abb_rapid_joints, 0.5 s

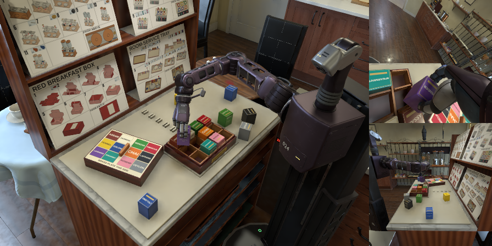R joints 120 96 -122 110 115 -64 -53, 367 -342 166, 1 0 -100, 48 88 0, 47, tips 14 10 105, 20 69 105, 6 69 105, -9 36 47, -18 35 43. Torso joints 740. Base. Camera 772 514 994, -33 -70 -64, -91 41 3
MoveAbsJ [120.1,95.9,-122.5,110.4,114.7,-63.8,-53.2], vmax, fine, tool0;
g_MoveTo 46.6;
Set_thumb [13.7,10.0,104.6];
Set_index [20.4,69.4,105.3];
Set_middle [5.5,69.2,105.2];
Set_ring [-8.7,36.1,46.9];
Set_little [-18.1,34.7,43.0];
Set_torso [739.5];
Set_base [0.0,0.0,0.0];

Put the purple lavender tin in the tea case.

MoveAbsJ [115.6,85.7,-122.4,111.1,125.8,-75.3,-81.6], vmax, fine, tool0;
g_MoveTo 31.9;
Set_thumb [14.9,32.1,100.6];
Set_index [19.6,58.9,104.2];
Set_middle [5.1,56.9,102.8];
Set_ring [-8.8,36.4,46.6];
Set_little [-17.7,34.7,43.1];
Set_base [0.1,0.1,0.0];
